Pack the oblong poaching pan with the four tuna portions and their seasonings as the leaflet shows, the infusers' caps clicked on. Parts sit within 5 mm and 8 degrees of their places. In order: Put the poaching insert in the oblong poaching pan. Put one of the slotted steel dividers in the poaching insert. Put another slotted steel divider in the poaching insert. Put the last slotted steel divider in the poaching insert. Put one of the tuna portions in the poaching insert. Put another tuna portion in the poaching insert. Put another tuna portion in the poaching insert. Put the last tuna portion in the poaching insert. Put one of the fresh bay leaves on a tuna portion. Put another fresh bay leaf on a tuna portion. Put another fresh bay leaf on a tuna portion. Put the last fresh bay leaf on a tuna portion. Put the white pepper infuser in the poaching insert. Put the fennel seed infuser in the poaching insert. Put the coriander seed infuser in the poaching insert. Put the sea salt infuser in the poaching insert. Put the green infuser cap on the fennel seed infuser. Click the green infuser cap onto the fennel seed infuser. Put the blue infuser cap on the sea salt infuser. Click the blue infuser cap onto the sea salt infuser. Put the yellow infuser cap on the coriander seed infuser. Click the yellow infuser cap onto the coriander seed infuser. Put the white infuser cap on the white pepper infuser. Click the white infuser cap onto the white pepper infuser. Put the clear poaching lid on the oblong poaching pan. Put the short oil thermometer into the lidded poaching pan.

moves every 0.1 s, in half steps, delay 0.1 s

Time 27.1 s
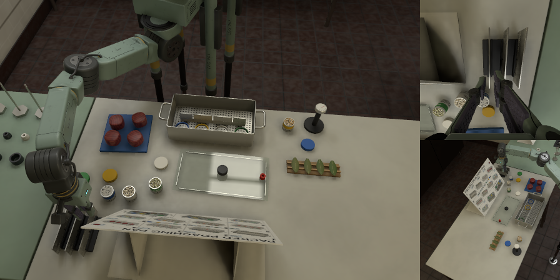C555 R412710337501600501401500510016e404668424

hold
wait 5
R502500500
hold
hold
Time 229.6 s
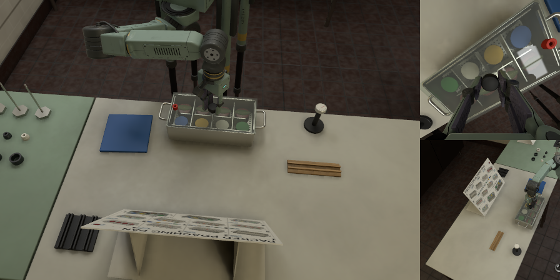C555 R499705426500600500423500564033e414661452

R494498498
R500498496
R502498496
R504500498
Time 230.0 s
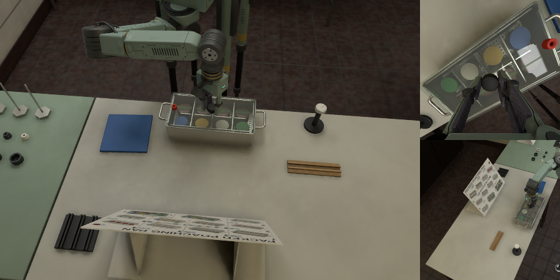C555 R499705426500600500423500564032e414661452

R504502502
hold
hold
hold
R500502500498500500512
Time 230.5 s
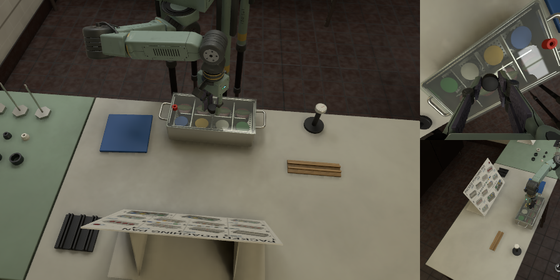C555 R499706426500600501423499564032e414661452

hold
hold
hold
hold
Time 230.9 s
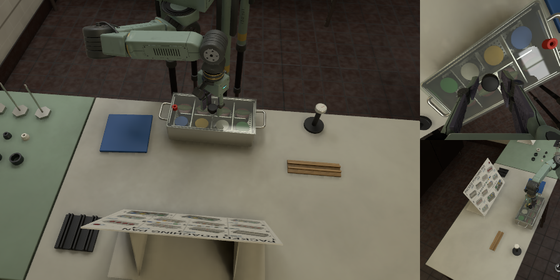C555 R499706426500600500423500564045e414661452

hold
R500490500
R500472500
R504460500
R510460499500502500500
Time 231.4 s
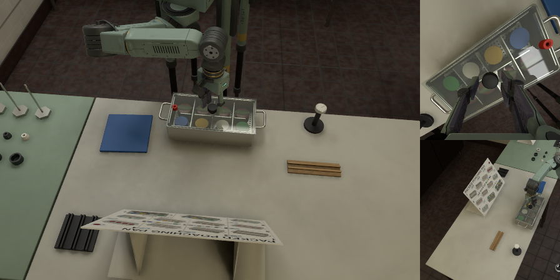C555 R499701426500600500423500564045e415658452

R526462500
R550464501500504500500e547474479
R576464501500506500507e568474465
R594468499500508500500e587492448
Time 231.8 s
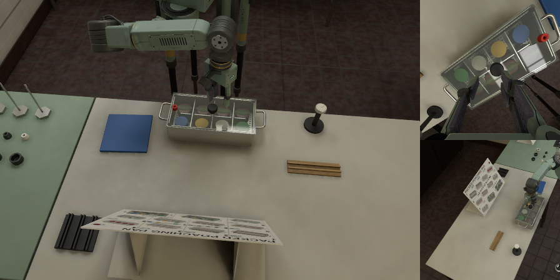C555 R509694426500600500425500566045e424653448

R602472501500508500500e595494449
R608476500500508498500e602484461
R608480500500508500500e604490465
R610486500500508498500e608504464
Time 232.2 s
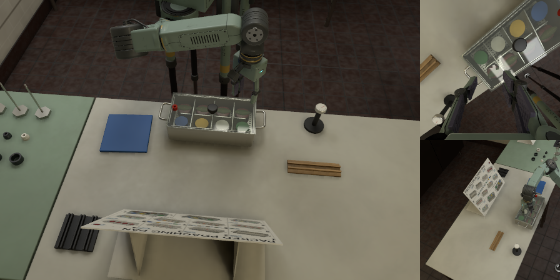C555 R531688426499600500429499570052e445651439

R610494500500508498500e606504473
R612498500498508498500e607496486
R610500500498508500500e606494495
R610506500498508500500
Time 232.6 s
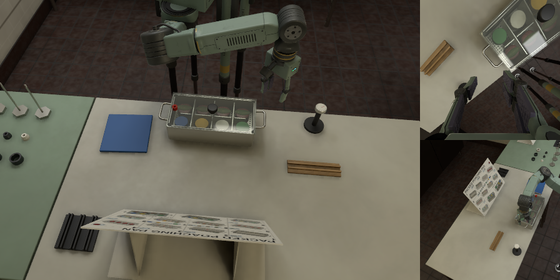C555 R553687426499600500433499574052e467651435

R612512498500508498500
R610518498500508498500
R602522499498508498500
R592524500498506498500
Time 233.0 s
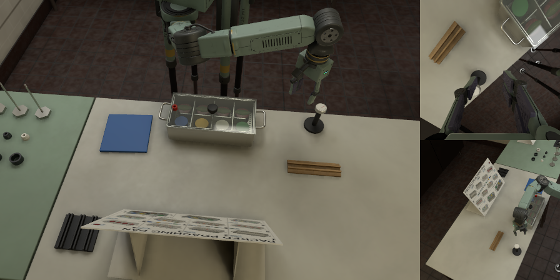C555 R575690426499600501437499578052e489653437

R580526498498506498500
R562526498
R544524499498504498500
R524520498
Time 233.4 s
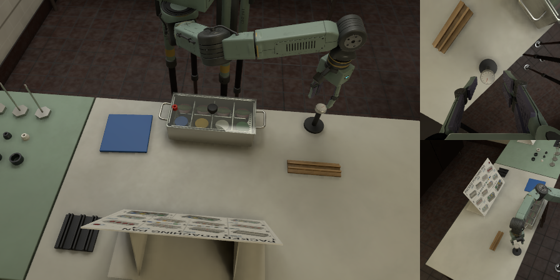C555 R589695426499600500440499580052e503656440

R510512497500502498500
R502506498
hold
hold
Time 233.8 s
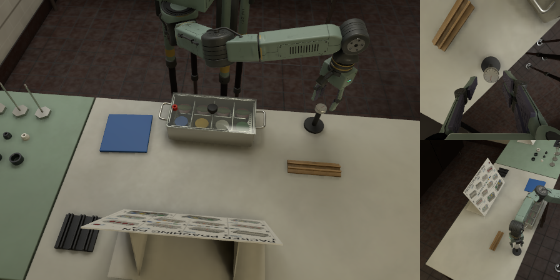C555 R590697426500600500441500581052e503657440

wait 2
R498512502
R496526502500498500500
R496532502
R496530500
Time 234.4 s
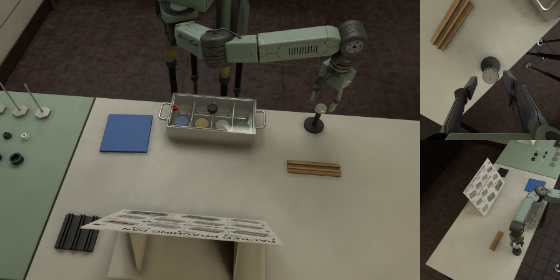C555 R590700426500600500440500580052e502658438

R498522500
R500516500
hold
hold
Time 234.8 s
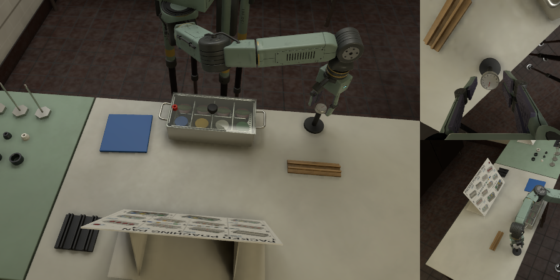C555 R589705426500600500440500580052e501659437

R500500500500500500483
hold
hold
hold
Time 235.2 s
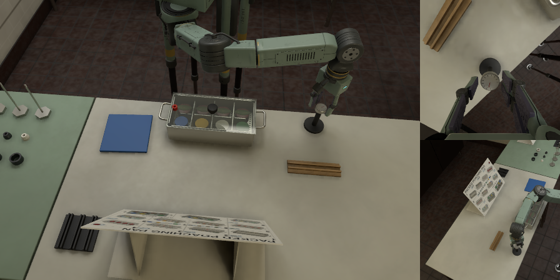C555 R589705426500600500440500580041e501659437

hold
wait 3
R500480500
R500460500
R500442502
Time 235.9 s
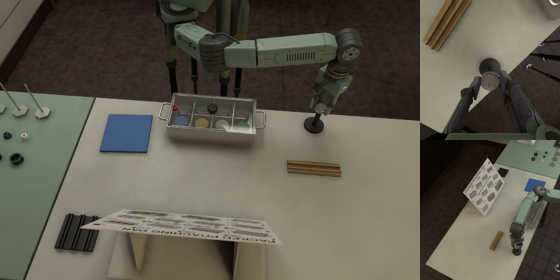C555 R589702426500600500440500580036e502658438

R500438502
R500436500
R498436500
R492438501
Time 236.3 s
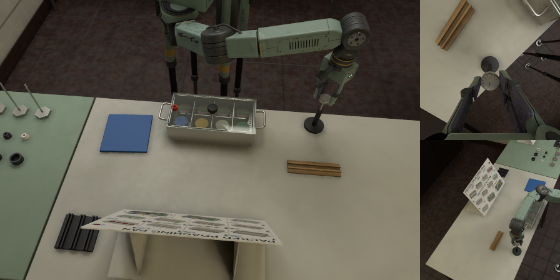C555 R589690427500600500440500580036e504653442

R478442500
R450452501
R424464501
R402476501500498500500e400484477
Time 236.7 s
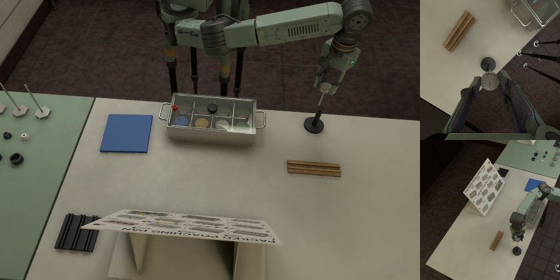C555 R583679427500600500440500580036e496647442

R390486502e390488478
R386492502e384492482
R386492504e387492492
R384494504e388498498
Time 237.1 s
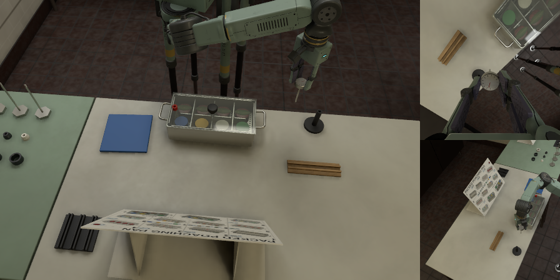C555 R561676427501600499439501579036e473645439

R384498502e390502504
R384500502e392508508
R384500502502498502500e393512512
R384500504e397516517
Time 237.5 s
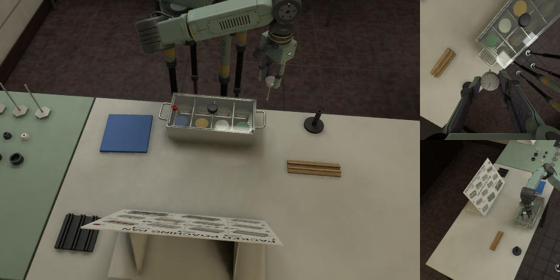C555 R537675428501600499439501579036e451646441

R384500504e399520521
R384502502e401526525
R386504502e406530529
R384506502e406534535
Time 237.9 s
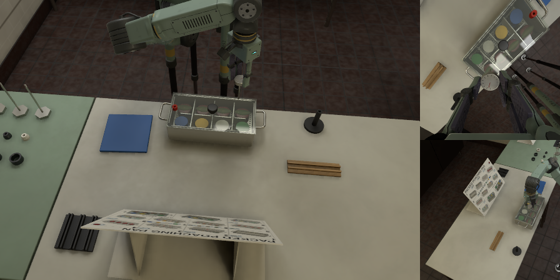C555 R514675429501600500438501579036e430651446

R386508504500498502500e411532540
R384510502e406516563
R388510504e413510572
R396510503e423502580
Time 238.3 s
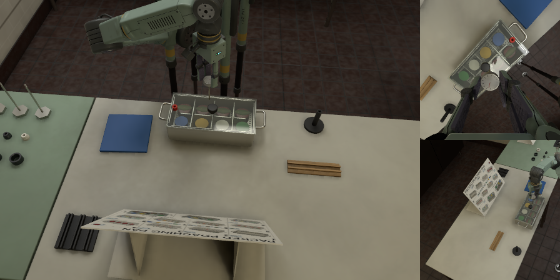C555 R490677429500600499438501578036e411656458

R404512503e435508571
R422512501e450504564
R440514502e464498555
R464514501e479498538
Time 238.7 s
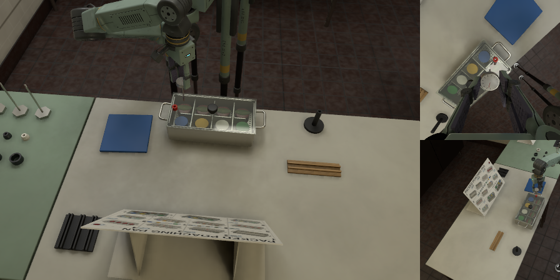C555 R472679430500600500438501578036e400657471

R480512499e487502519
R492510501500498500500
R498504500
hold
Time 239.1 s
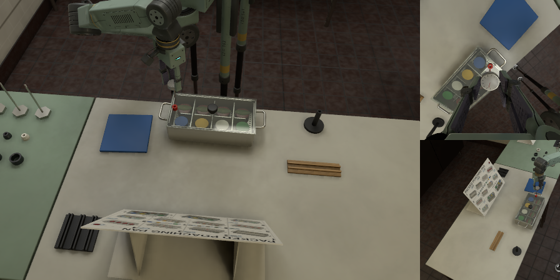C555 R468681430500600500437500578036e398658474

hold
hold
R496506496500502500500
R493512492
R494518494
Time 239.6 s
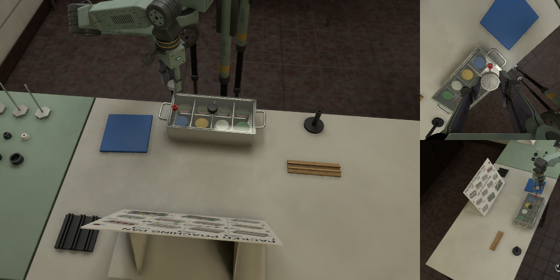C555 R468682430500600500438500578036e398658474

R498524498
R500534500
R500544500
R500552500e489508513
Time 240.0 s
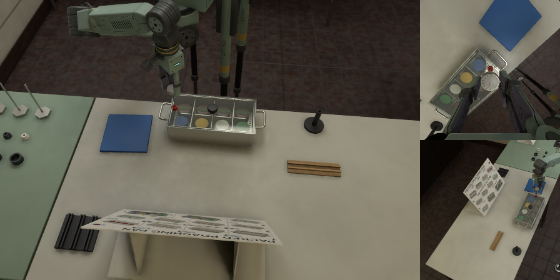C555 R467688429500600500438500578036e396661474

R500554500e491496521
R500550500e491498519
R500542500500500500500e492510507
R500532500
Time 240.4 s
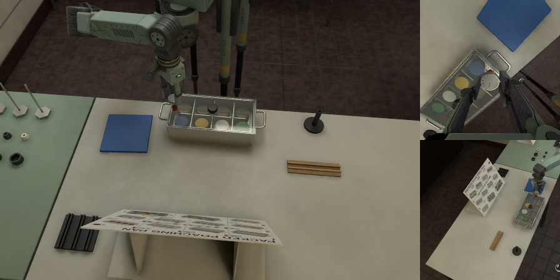C555 R467699429500600500438500578036e394662477

R500520500
hold
R500502500
hold
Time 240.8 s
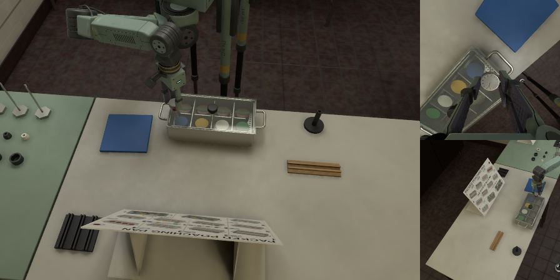C555 R467702429500600500438500578036e394663477

hold
R500500500500500500510
hold
hold
hold
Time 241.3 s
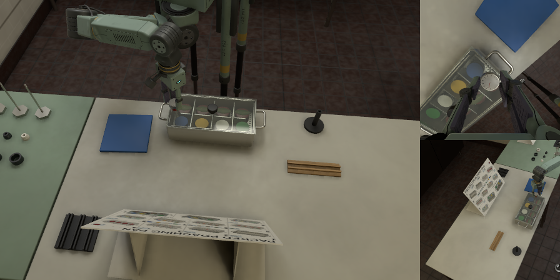C555 R467702429500600500438500578046e394663477

R500492500
R500476500
R500456506
R501440514
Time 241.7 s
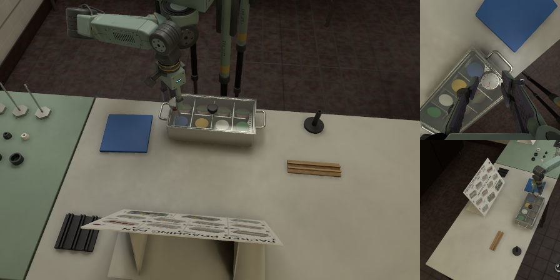C555 R467700429500600500438500578046e394662477

R500430528500500500514
R501430546
R502442554e500478526
R502454556e498484524
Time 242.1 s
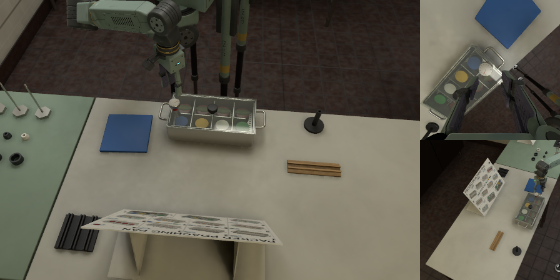C555 R468685436500600499438501578046e395655482

R501474548e496492522
R501490540e493496521
R500504528e495502512
R499510514
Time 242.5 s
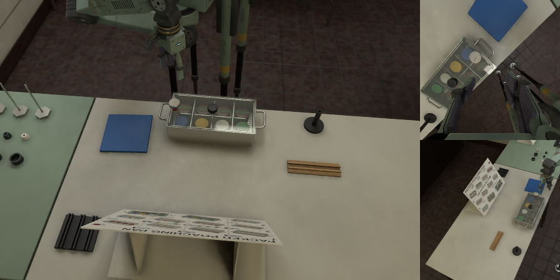C555 R468680446500600499438501578060e394654486

R500512506
hold
hold
hold
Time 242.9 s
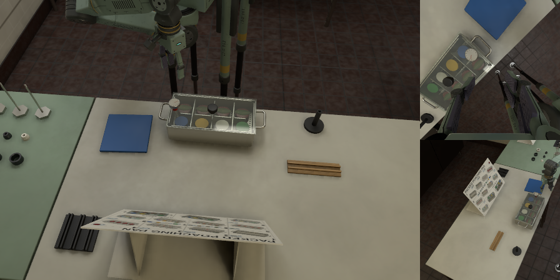C555 R468682447500600500438500578060e394654487

hold
hold
hold
hold
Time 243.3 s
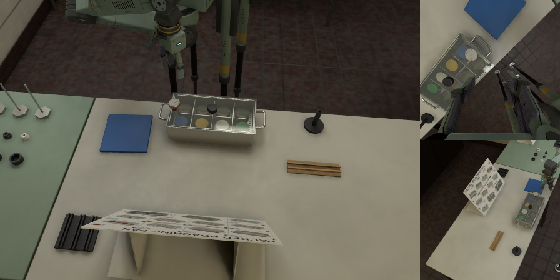C555 R468682447500600500438500578060e394654487

hold
hold
hold
hold
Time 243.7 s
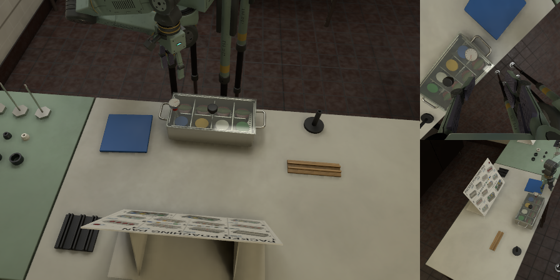C555 R468682447500600500438500578060e394654487

done
